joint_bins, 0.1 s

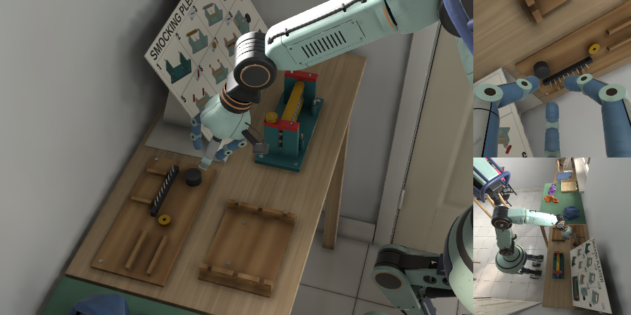R joints -14 6 100 -5 39 -17, 532 122 117, 38 8 -92, 77 53 36, 35, tips 0 -26 147, 22 12 146, -22 13 146. Torso joints 81. Base. Camera 171 927 1051, 24 -64 -73, -95 -31 -4

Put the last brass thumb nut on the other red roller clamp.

123 144 102 129 152 101 63 128 128 128 128 128 128 128 128 128 128 128 128 128
